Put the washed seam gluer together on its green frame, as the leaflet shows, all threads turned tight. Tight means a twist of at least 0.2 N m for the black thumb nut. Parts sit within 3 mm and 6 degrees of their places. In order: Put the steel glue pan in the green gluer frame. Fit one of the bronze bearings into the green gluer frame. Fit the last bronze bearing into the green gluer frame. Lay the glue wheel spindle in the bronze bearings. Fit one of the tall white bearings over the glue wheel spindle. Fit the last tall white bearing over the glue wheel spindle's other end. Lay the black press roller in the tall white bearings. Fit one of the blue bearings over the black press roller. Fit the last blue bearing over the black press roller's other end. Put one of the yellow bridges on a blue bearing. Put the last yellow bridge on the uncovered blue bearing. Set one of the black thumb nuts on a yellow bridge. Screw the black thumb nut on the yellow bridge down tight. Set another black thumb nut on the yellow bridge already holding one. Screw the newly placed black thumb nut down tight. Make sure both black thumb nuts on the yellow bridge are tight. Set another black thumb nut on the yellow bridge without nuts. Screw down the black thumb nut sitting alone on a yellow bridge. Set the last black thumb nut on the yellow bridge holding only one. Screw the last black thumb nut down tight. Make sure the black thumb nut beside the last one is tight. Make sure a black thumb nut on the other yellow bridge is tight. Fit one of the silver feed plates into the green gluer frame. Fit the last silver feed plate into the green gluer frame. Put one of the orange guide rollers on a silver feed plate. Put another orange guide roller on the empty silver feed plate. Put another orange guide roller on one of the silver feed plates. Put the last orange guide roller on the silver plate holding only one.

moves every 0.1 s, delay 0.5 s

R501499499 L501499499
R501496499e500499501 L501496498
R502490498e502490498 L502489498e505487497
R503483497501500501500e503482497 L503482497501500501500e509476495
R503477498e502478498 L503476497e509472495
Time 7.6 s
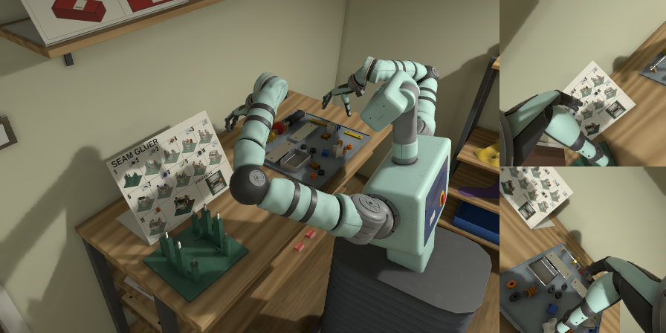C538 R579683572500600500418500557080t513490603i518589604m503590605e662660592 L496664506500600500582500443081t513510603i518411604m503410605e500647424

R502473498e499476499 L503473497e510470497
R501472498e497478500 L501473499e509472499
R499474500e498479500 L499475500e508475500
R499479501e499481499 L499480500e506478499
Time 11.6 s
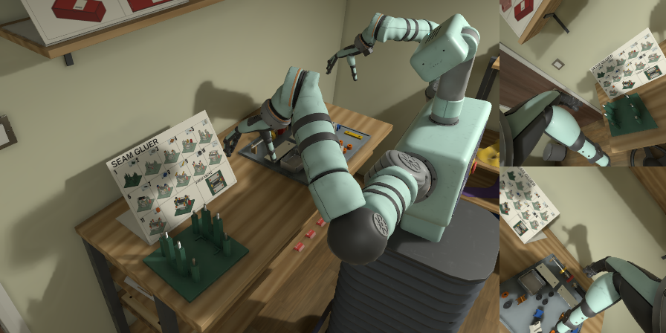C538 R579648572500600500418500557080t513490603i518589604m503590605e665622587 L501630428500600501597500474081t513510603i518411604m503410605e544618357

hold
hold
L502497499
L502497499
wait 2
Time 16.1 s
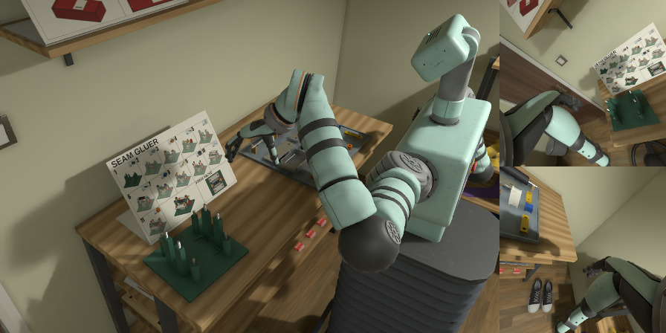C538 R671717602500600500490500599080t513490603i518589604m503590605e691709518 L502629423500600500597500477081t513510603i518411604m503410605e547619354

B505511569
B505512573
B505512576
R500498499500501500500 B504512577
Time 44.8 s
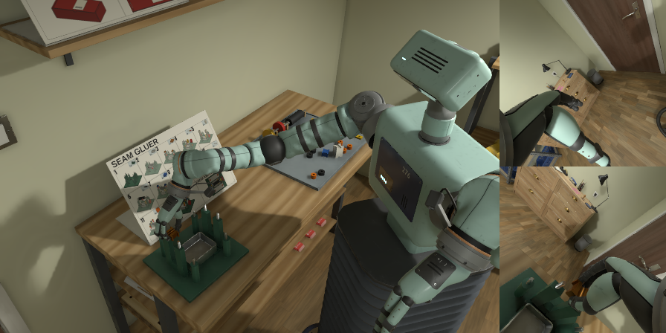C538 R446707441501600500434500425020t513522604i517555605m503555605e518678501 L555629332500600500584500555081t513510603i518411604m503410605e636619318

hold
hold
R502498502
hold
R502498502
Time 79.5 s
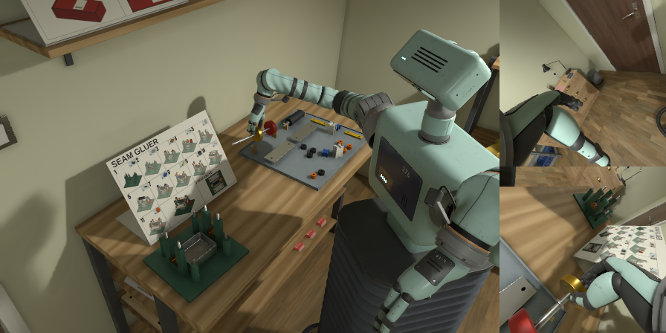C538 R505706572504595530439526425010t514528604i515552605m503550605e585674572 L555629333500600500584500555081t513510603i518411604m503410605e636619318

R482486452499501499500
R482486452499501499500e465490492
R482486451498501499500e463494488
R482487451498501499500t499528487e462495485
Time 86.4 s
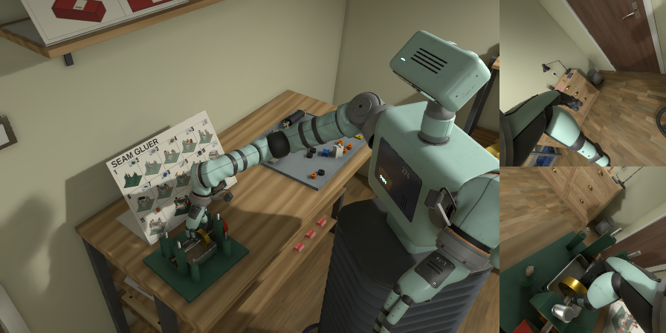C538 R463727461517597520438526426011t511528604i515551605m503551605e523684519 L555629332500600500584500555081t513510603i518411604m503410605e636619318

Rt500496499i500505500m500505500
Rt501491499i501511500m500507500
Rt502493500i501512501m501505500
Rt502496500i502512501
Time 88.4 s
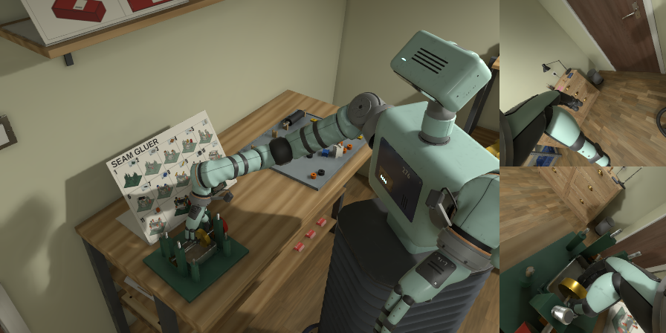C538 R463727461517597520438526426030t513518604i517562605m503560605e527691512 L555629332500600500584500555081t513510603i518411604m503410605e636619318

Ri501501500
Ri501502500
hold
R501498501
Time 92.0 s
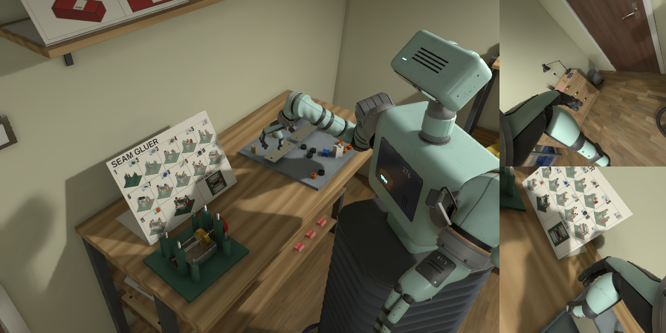C538 R523710554509600497407509535038t513514604i518565605m503565605e604702552 L556629332500600500584500555081t513510603i518411604m503410605e636619318

R547509524502516500500e543478479
R547508524501515501500e540476480
R546508524501515501500e529485475
R546509524502515501500e518493472
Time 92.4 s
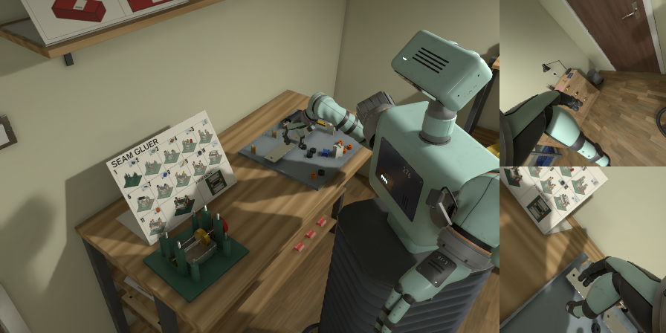C538 R547715566504600496419506558038t513514604i518565605m503565605e629703535 L556629332500600500584500555081t513510603i518411604m503410605e636619318

R543508522502514501500e512497474
R539507520502513500500
R532508517501511500500
R524509513501509500500
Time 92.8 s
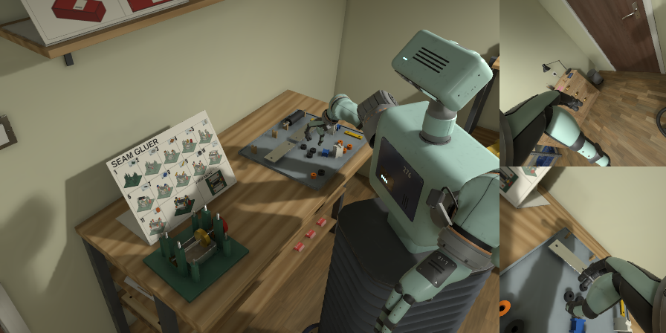C538 R568719577502600497435503576038t513514604i518565605m503565605e645695525 L556629332500600500584500555081t513510603i518411604m503410605e636619318

R513510507
R504511503e500500496
R500507501e501499499
Re500500499
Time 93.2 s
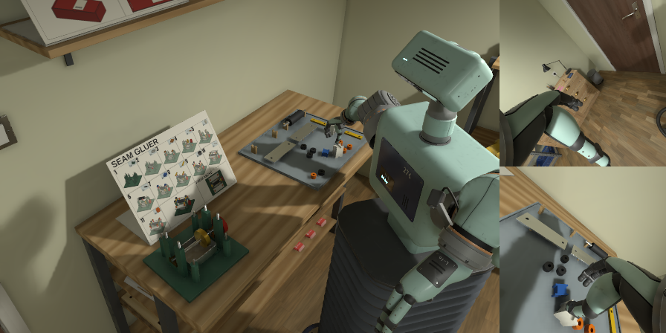C538 R586722586500600500452500588038t513514604i518565605m503565605e650693516 L556629332500600500584500555081t513510603i518411604m503410605e636619318

hold
hold
R499499500500501500500
hold
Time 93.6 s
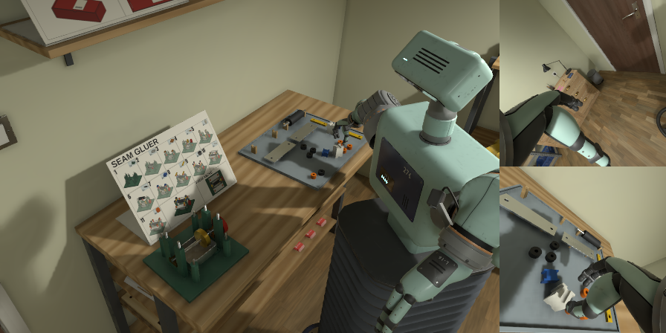C538 R592727589500600500457500590038t513514604i518565605m503565605e650693513 L556629332500600500584500555081t513510603i518411604m503410605e636619318

hold
hold
hold
R498500500
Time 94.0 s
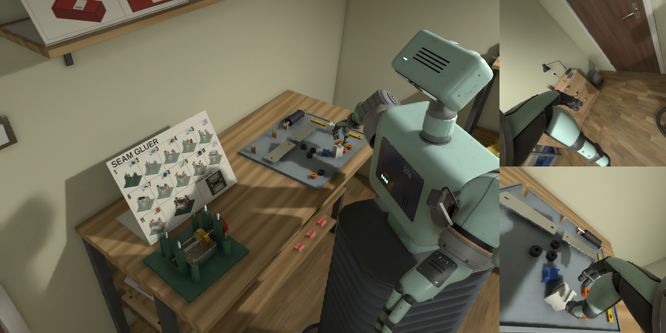C538 R592727589500600500457500590038t513514604i518565605m503565605e650694513 L556629332500600500584500555081t513510603i518411604m503410605e636619318

hold
R498499501
hold
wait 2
R498504498e501499499
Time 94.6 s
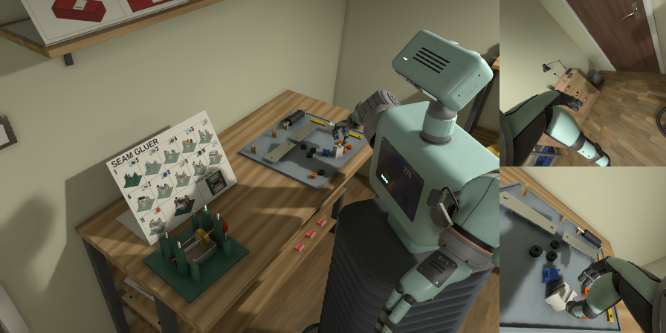C538 R591728589500600500458500591038t513514604i518565605m503565605e649694513 L556629332500600500584500555081t513510603i518411604m503410605e636619318

R497508496e502498498
R498511497e503496499
R499513499e504495501
R499512500e502498501
R499509501
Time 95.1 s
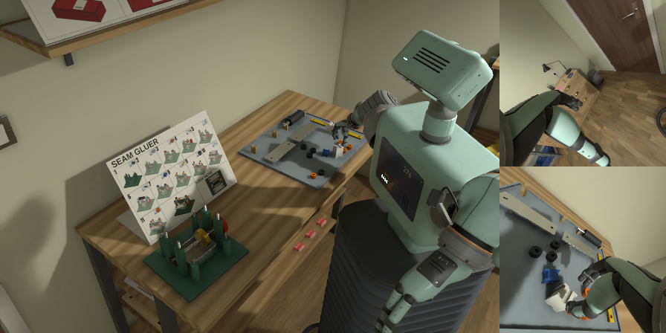C538 R591728589500600500458499591038t513514604i518565605m503565605e649694513 L556629332500600500584500555081t513510603i518411604m503410605e636619318

R499504501
hold
hold
R500499500t500502500i500497500m500498500
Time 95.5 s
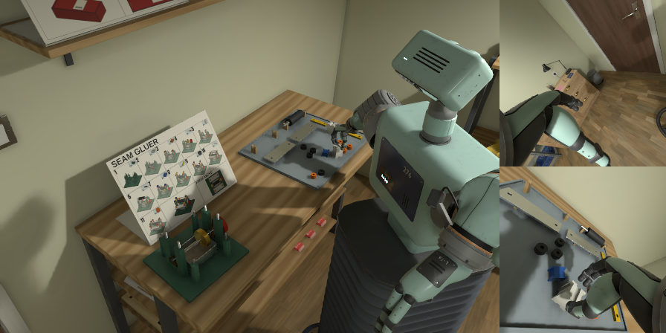C538 R590733588500600500458500591038t513514604i518565605m503565605e651693513 L556629332500600500584500555081t513510603i518411604m503410605e636619318

Rt500505500i500495500m500495500
Ri500495500
Rt500504500i500495500m500496500
Rt500503500i500495500m500496500
Rt500503500i500495500m500496500
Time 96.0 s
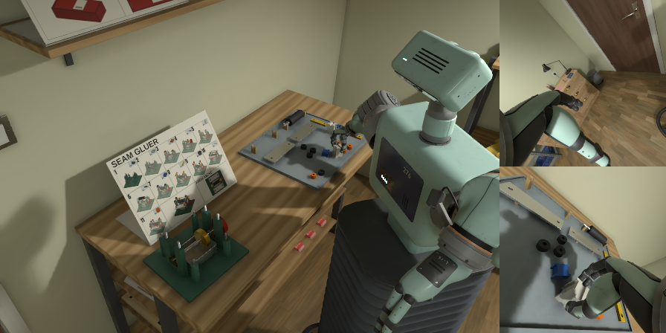C538 R590735588500600500458500591038t513514604i518565605m503565605e650693513 L556629332500600500584500555081t513510603i518411604m503410605e636619318

Rt500503500i500495500m500496500
Rt500501500i500499500m500495500
Rt500499500
Rt500504499i500497499m500500499
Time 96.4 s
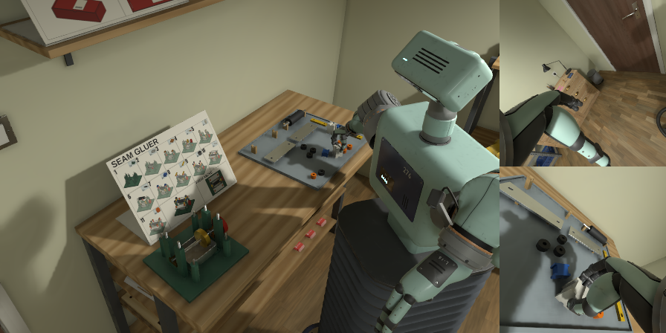C538 R590735588500600500458500591027t513519604i518559605m503559605e650693513 L556629332500600500584500555081t513510603i518411604m503410605e636619318

Rt501512497i500492498m500499499
Rt501518495i500489496m500497498
Rt502518495i499488496m500495498
hold
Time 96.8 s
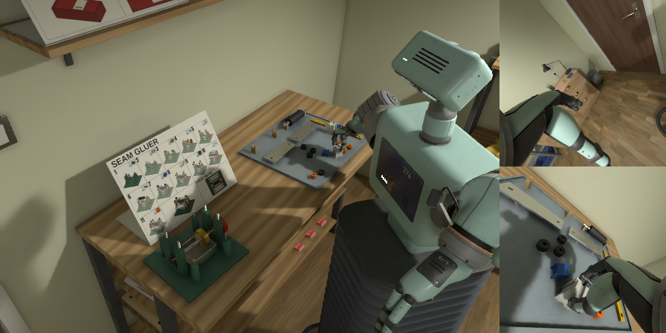C538 R590735588500600500458500591023t513520604i518556606m503555605e650693513 L556629332500600500584500555081t513510603i518411604m503410605e636619318

Ri499489497
hold
hold
R499491500
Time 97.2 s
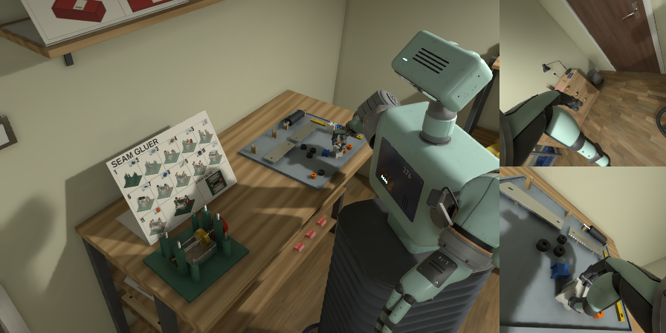C538 R590735588500600500458500591020t513522604i518554605m503555605e650693513 L556629332500600500584500555081t513510603i518411604m503410605e636619318

R498482500
R495473498500499500500
R488467494500497500500
R474472486500492499500
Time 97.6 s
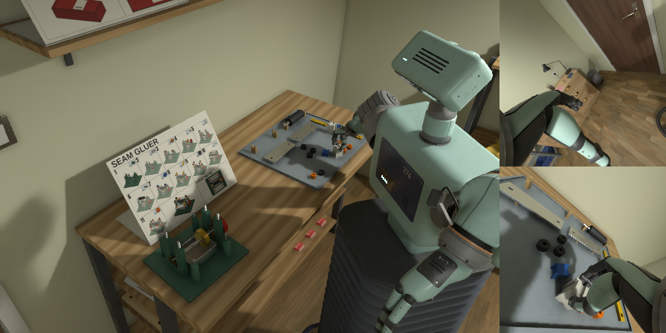C538 R590735588500600500458500591020t513522604i517554605m503555605e650693513 L556629332500600500584500555081t513510603i518411604m503410605e636619318

R460480478500488500500
R454485475500487500500e488506522
R453487474500487500500e483507526
R453487474499486500500e480507530
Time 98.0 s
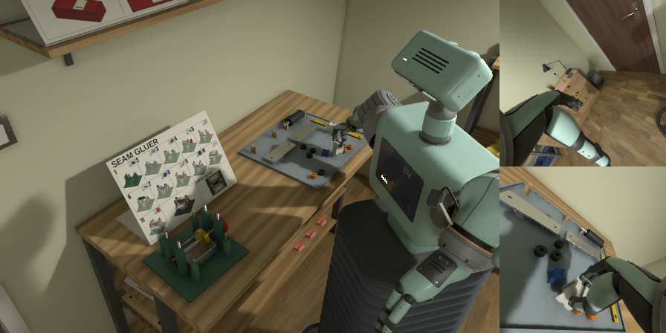C538 R589726587500600500457499590020t513522604i517554605m503555605e653688517 L556629332500600500584500555081t513510603i518411604m503410605e636619318

R453486476499486500500e480497541
R457486479500488501500e491445570
R462489481500489501500e491401586
R465492478499489500500e469414571
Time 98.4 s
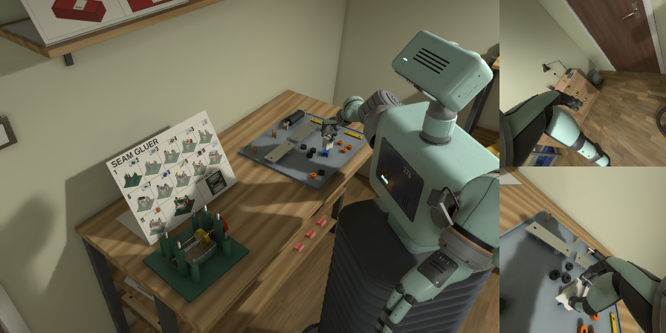C538 R574719579500600501444499583020t513522604i517554605m503555605e651689524 L556629332500600500584500555081t513510603i518411604m503410605e636619318

R460490475498488500500e457467544
R454488473499486500500e454514525
R453486473500486501500e450520519
R453487474499486501500
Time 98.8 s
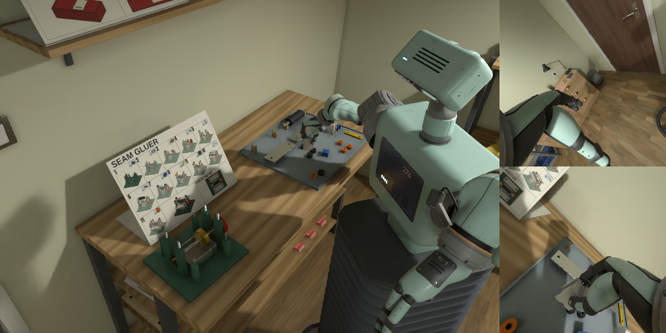C538 R552712567500600502427499569020t513522604i517554605m503555605e642669555 L556629332500600500584500555081t513510603i518411604m503410605e636619318

R453486474499486500500
R454486474500486500500
R454486474500486501500
R454487473499486501500
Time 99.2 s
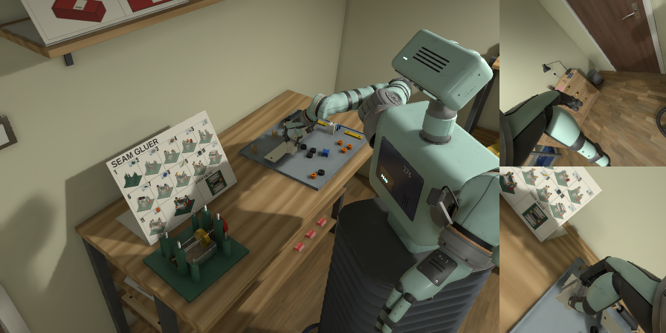C538 R536709557501600501417500555020t513522604i517554605m503555605e626663568 L556629332500600500584500555081t513510603i518411604m503410605e636619318

R454487473499486500500
R455486473499486500500e447478495
R455486472499486501500e451482491
R456487471499486501500e453493488
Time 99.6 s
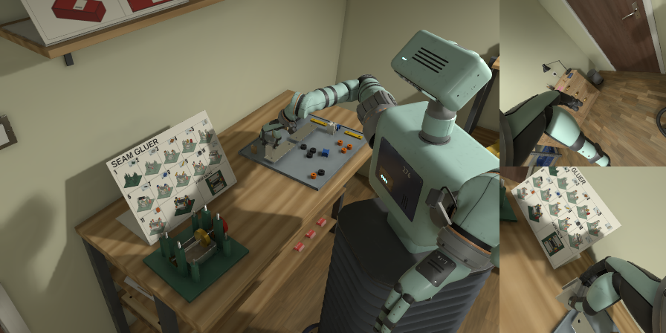C538 R513703544501600501406500534020t513522604i517554605m503555605e594659577 L556629332500600500584500555081t513510603i518411604m503410605e636619318

R457488470499486501500t501516496i500488496e456514485
R459489466499486501500e457527481
R462489461499485501500e455526475
R465491458499484501500e457525471
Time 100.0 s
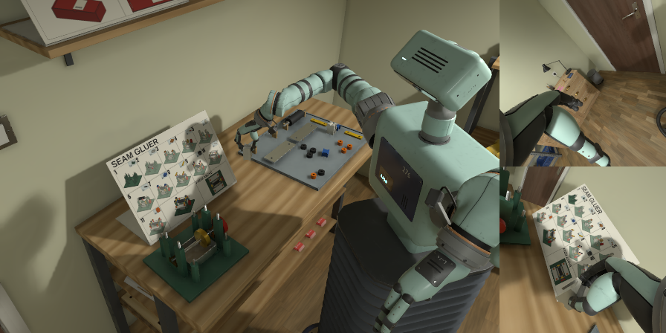C538 R492698532501600501401501513020t513522604i517554605m503555605e570649575 L555629332500600500584500555081t513510603i518411604m503410605e636618318

R468492455499484501500e459521468
R472493452499484501500e461518465
R476495450500485501500
R479496448500485501500
